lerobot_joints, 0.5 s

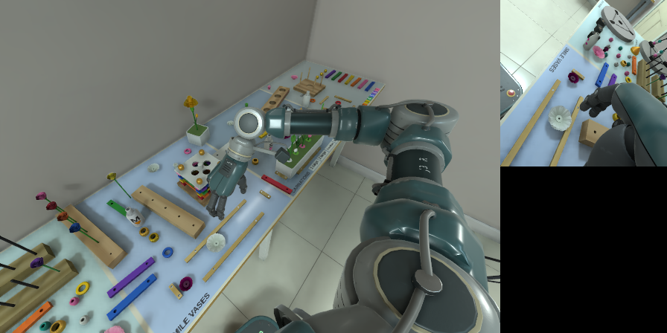R joints 77 70 -87 115 116 -68 -70, 390 -173 147, 1 0 -100, -28 96 0, 82, tips 15 -2 125, 24 95 126, 6 95 125, -10 40 66, -21 39 59. Torso joints 711. Base. Head -34 49. Camera 117 -49 629, 54 -37 -75, -56 -83 0
{"j1.pos": 77.2, "j2.pos": 69.8, "j3.pos": -86.9, "j4.pos": 115.0, "j5.pos": 116.2, "j6.pos": -67.6, "j7.pos": -69.5, "grip.pos": 86, "thumb_x.pos": 15.0, "thumb_y.pos": -2.3, "thumb_z.pos": 124.8, "index_x.pos": 23.9, "index_y.pos": 95.2, "index_z.pos": 125.7, "middle_x.pos": 6.3, "middle_y.pos": 95.3, "middle_z.pos": 125.0, "ring_x.pos": -9.9, "ring_y.pos": 39.9, "ring_z.pos": 65.8, "little_x.pos": -21.0, "little_y.pos": 38.9, "little_z.pos": 59.4, "t1.pos": 710.6, "forward.pos": 0.0, "left.pos": 0.0, "turn_left.pos": 0.0, "pan.pos": -34.4, "tilt.pos": 48.6}

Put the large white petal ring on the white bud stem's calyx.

{"j1.pos": 73.0, "j2.pos": 61.0, "j3.pos": -89.9, "j4.pos": 120.5, "j5.pos": 105.4, "j6.pos": -57.4, "j7.pos": -56.7, "grip.pos": 86, "thumb_x.pos": 15.0, "thumb_y.pos": -2.2, "thumb_z.pos": 124.9, "index_x.pos": 23.9, "index_y.pos": 95.3, "index_z.pos": 125.5, "middle_x.pos": 6.2, "middle_y.pos": 95.7, "middle_z.pos": 125.8, "ring_x.pos": -10.0, "ring_y.pos": 39.7, "ring_z.pos": 65.8, "little_x.pos": -20.6, "little_y.pos": 38.9, "little_z.pos": 59.5, "t1.pos": 711.2, "forward.pos": 0.0, "left.pos": 0.0, "turn_left.pos": 0.0, "pan.pos": -34.4, "tilt.pos": 48.6}
